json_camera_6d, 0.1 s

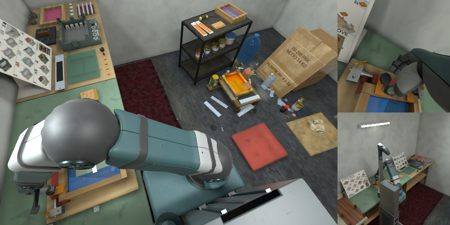R -472 299 611, 8 53 84, -100 5 7, 40, tips 15 19 124, 24 75 125, 7 74 126. Base. Camera 766, 0 -50 -87
{"arm": {"position": [-0.472, 0.299, 0.611], "rotation": [0.011, 0.846, -0.533, -0.996, 0.054, 0.066], "gripper": 0.040, "thumb": [0.015, 0.019, 0.124], "index": [0.024, 0.075, 0.125], "middle": [0.007, 0.074, 0.126]}, "base": [0.000, 0.000, 0.000]}

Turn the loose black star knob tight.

{"arm": {"position": [-0.472, 0.304, 0.613], "rotation": [0.078, 0.863, -0.499, -0.993, 0.113, 0.040], "gripper": 0.040, "thumb": [0.016, 0.020, 0.124], "index": [0.024, 0.075, 0.125], "middle": [0.007, 0.075, 0.126]}, "base": [0.000, 0.000, 0.000]}
